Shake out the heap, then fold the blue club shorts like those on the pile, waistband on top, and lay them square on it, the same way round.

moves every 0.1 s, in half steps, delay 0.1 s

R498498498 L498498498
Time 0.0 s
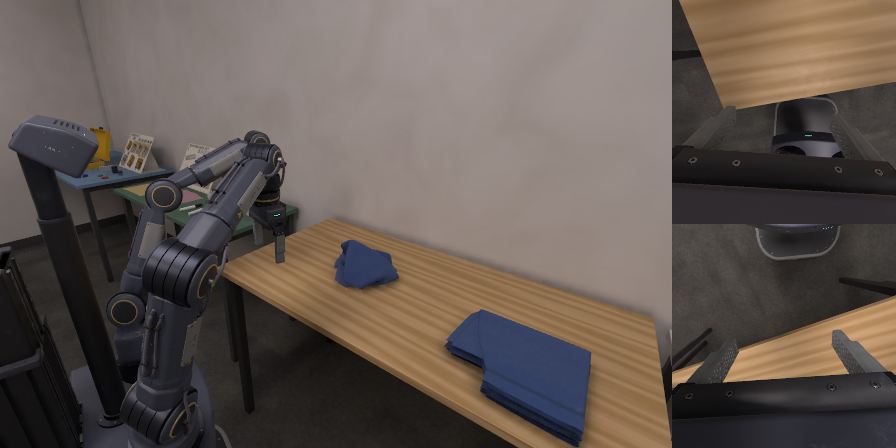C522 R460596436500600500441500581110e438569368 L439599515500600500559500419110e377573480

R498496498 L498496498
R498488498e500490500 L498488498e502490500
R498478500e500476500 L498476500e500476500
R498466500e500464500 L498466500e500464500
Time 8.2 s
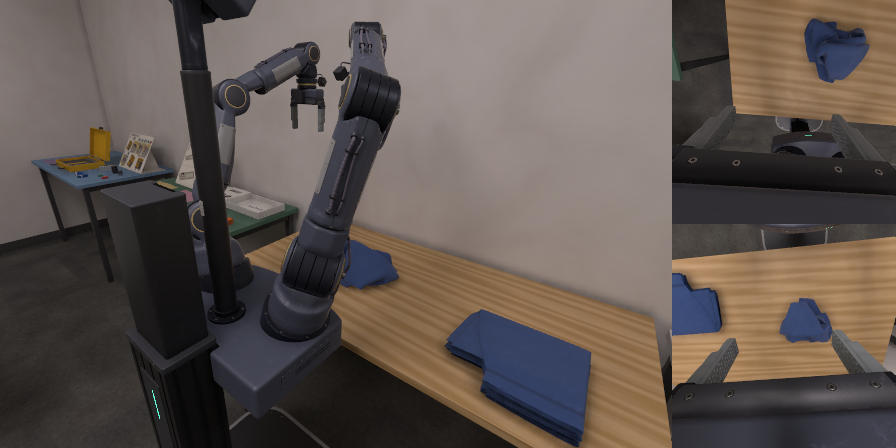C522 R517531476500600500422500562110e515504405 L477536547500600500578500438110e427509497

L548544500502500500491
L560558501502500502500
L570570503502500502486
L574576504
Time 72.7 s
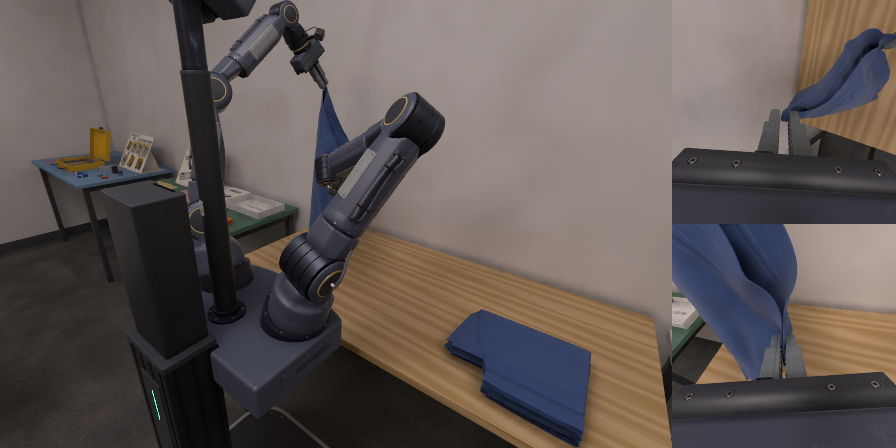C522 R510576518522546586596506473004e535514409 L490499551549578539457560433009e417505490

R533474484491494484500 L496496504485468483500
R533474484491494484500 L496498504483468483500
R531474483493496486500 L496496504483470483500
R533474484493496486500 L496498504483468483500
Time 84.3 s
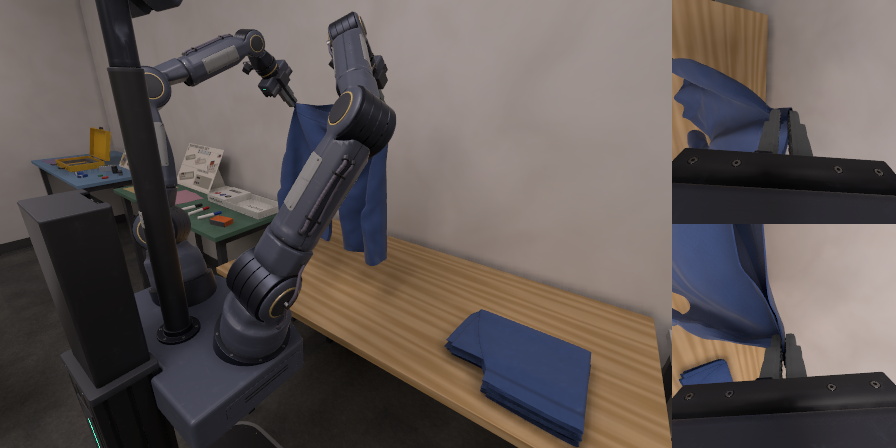C522 R533513494545569556543428554004e511513394 L465513549545570556544428554009e385503467

R540464540527500477500 L530462546529500477500
R510506506506500494500 L506506510508500494500
R468624458475500521500 L466624460475500521500
R438722423450500542500 L436722423448500542500
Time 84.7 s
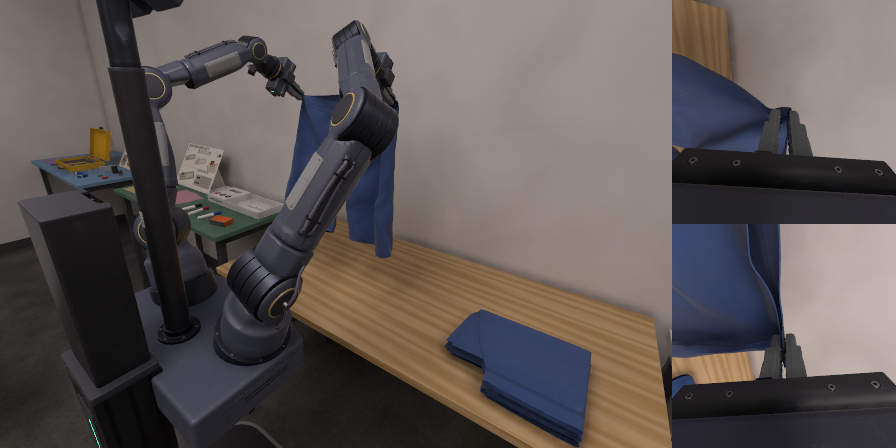C522 R539511500552557564535418544004e512513390 L469511556552556564536417544009e382503467

R449680433458500534500 L447678433456500534500
R483548477487500511500 L483546479485500511500
R530380538525500479500 L530380538525500479500
R561272573550500458500 L558272575552500458500
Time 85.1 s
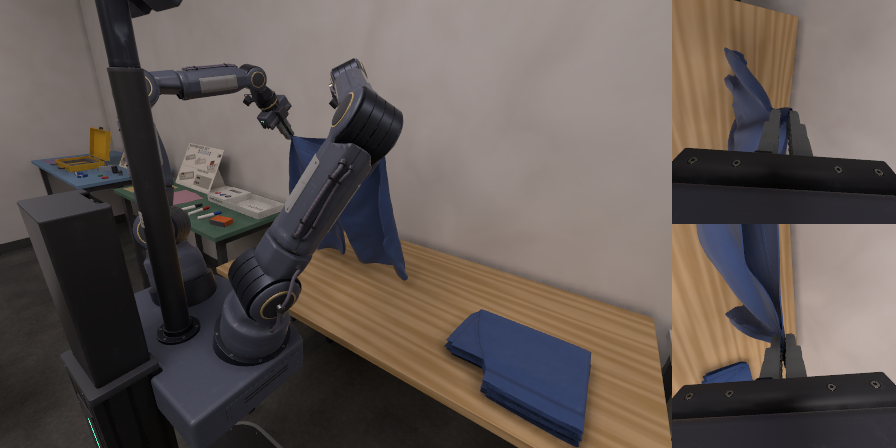C522 R532536491541575551547434559004e512513387 L462536547541576551548435559009e380503467

R544322552540500468500 L543320556542498466500
R511448513513500489500 L511448515515498489500
R470614460475500519500 L468614460477500519500
R438720423450500542500 L438720423450500542500
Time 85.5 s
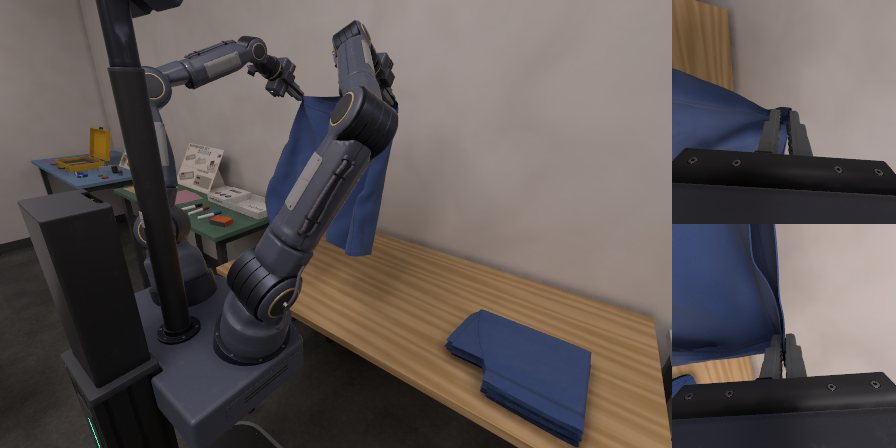C522 R538511500551557564535418545004e511513390 L469511555551557564535418544009e382503467

R449678433458502534500 L447676435458500534500
R485546479488500509500 L485544481487500511500
R530382540527500479500 L530382540525500479500
R558274575552500458500 L558274575552500458500
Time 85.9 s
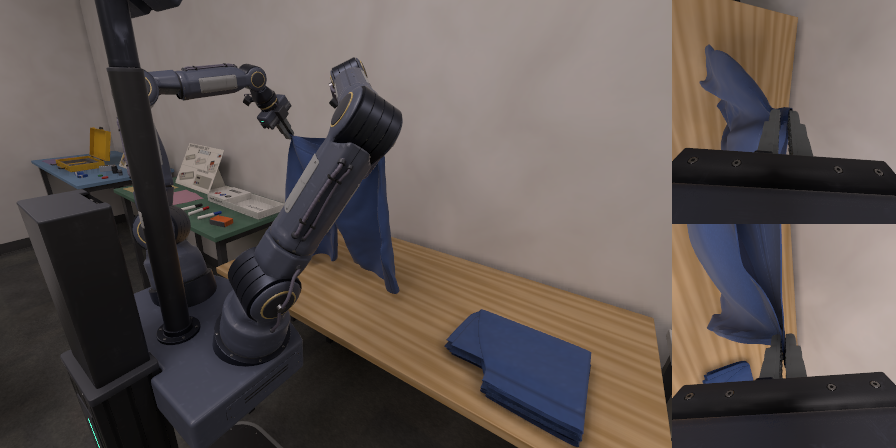C522 R532537491541576551547435559004e512513387 L462537547540576551548435559009e380503467

R545314554542500466500 L545312556544500466500
R513450513513500489500 L511448515515500489500
R470614460475500519500 L470614460475500519500
R438720423450500542500e514504453 L436722423448500542500
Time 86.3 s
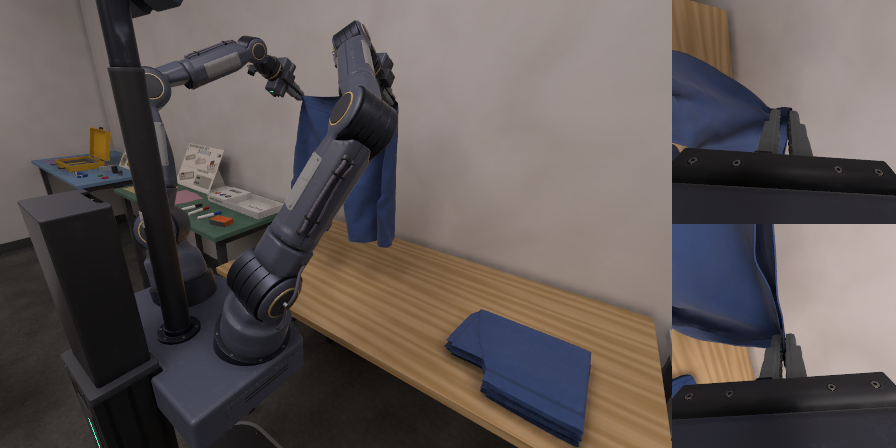C522 R539511500552557564535418544004e511512390 L469511556552556564535417544009e382503468

R447680433458500534500 L445680433458500534500
R485552477485500511500 L483548479485500511500
R530382538525500479500 L530380538525500479500
R559274573552500458500 L560274575552500458500e548496500
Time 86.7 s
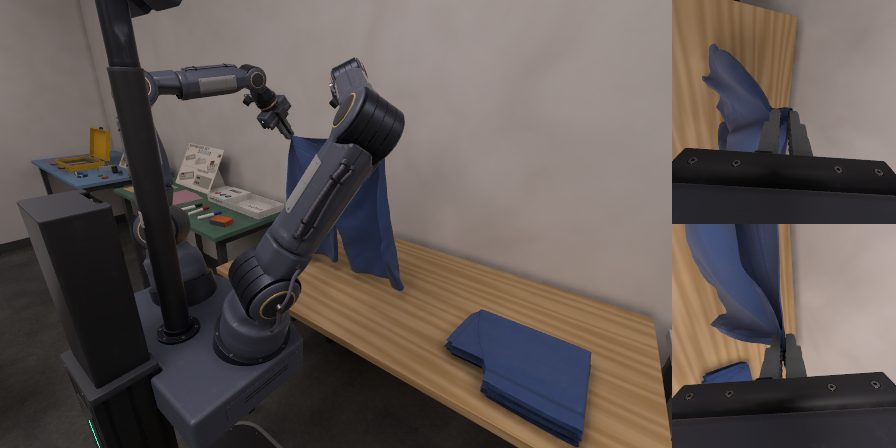C522 R532536491541576551547435559004e512513387 L462536547541576550548435559009e379503468

R543318554542500466500 L543318556544500466500
R519424521 L519422521
hold
hold
